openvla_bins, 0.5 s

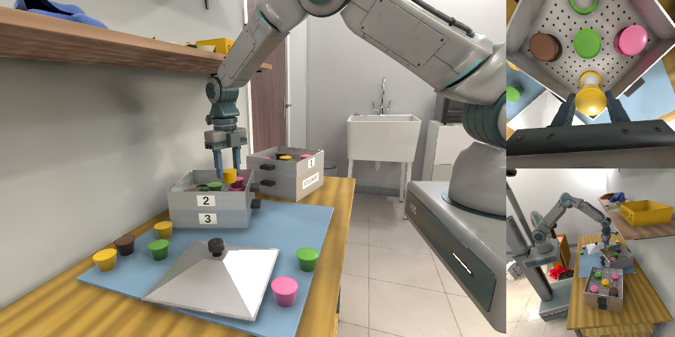R -70 9 790, 5 96 26, 77 -20 61, 47. Camera 382, -4 -96 -27

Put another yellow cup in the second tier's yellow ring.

130 173 140 128 128 128 106
